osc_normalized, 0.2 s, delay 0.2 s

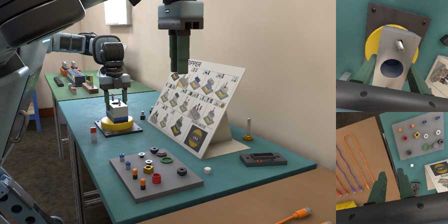R 442 -361 305, 1 1 -100, -12 99 1, 22. L 361 194 89, 0 0 -100, 99 17 0, 56. Base. Camera 264 -921 381, 26 93 -28, 96 -27 -1

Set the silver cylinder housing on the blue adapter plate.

[0.000, 0.000, 0.000, 0.000, 0.000, 0.000, 0.60, 0.000, 0.000, -0.013, 0.000, 0.000, 0.000, -0.27, 0.000, 0.000, 0.000]
